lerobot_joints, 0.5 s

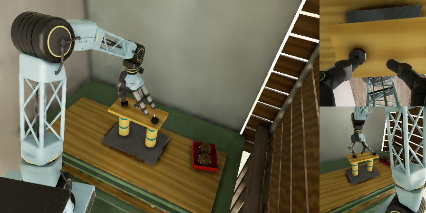R joints -6 13 -26 109 7 59 91, 600 -158 284, 0 0 -100, -41 -91 0, 53, tips 0 -39 176, 30 122 160, 0 37 178, -30 122 159. Torso joints 465. Camera -345 -345 1062, 77 3 -64, 13 -98 12
{"j1.pos": -6.0, "j2.pos": 13.3, "j3.pos": -25.9, "j4.pos": 109.3, "j5.pos": 7.0, "j6.pos": 58.9, "j7.pos": 91.1, "grip.pos": 35, "thumb_x.pos": 0.0, "thumb_y.pos": -39.3, "thumb_z.pos": 175.5, "index_x.pos": 30.3, "index_y.pos": 121.6, "index_z.pos": 159.7, "middle_x.pos": 0.0, "middle_y.pos": 37.2, "middle_z.pos": 178.0, "ring_x.pos": -30.3, "ring_y.pos": 122.1, "ring_z.pos": 159.3, "t1.pos": 465.1}

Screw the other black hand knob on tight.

{"j1.pos": 1.7, "j2.pos": 12.0, "j3.pos": -20.3, "j4.pos": 109.3, "j5.pos": 5.1, "j6.pos": 59.7, "j7.pos": 43.0, "grip.pos": 35, "thumb_x.pos": 0.0, "thumb_y.pos": -39.5, "thumb_z.pos": 175.5, "index_x.pos": 30.3, "index_y.pos": 125.2, "index_z.pos": 155.8, "middle_x.pos": 0.0, "middle_y.pos": 37.5, "middle_z.pos": 177.9, "ring_x.pos": -30.3, "ring_y.pos": 125.7, "ring_z.pos": 155.7, "t1.pos": 465.1}
